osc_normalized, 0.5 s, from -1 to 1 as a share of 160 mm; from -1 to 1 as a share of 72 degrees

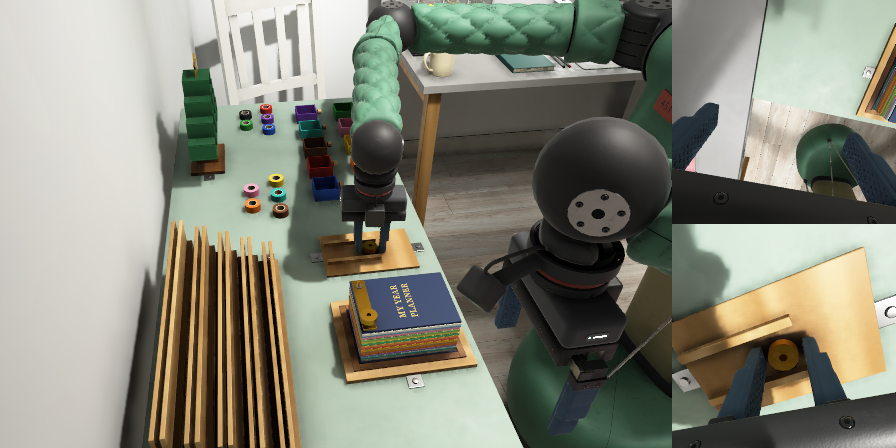R 752 7 13, 0 0 -100, -98 21 0, 33. L 745 478 257, -1 0 -100, -8 -100 0, 110. Camera 1006 752 684, -19 -76 -62, -97 24 1

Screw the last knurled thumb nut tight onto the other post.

[0.003, 0.000, 0.001, 0.000, 0.000, 0.000, 0.70, 0.000, 0.000, 0.000, 0.000, 0.000, 0.000, -1.00]
